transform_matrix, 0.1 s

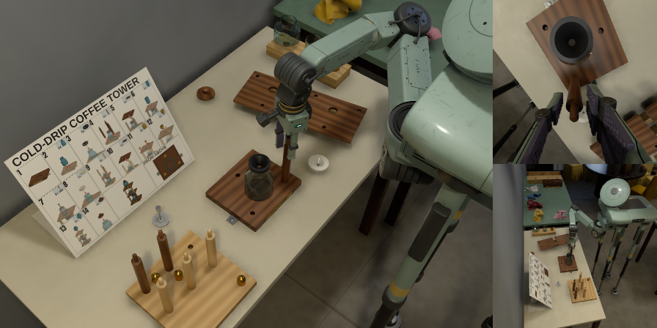R 503 56 163, -1 0 -100, 87 -49 -1, 34. Base. Camera 41 770 1156, 40 -48 -78, -76 -65 0
matrix: 0.492 0.871 -0.006 0.503 0.871 -0.492 0.001 0.056 -0.002 -0.006 -1.000 0.163; gripper: 0.034
base: 0.000 0.000 0.000

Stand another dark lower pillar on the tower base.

matrix: 0.493 0.870 -0.005 0.503 0.870 -0.493 0.002 0.056 -0.001 -0.006 -1.000 0.168
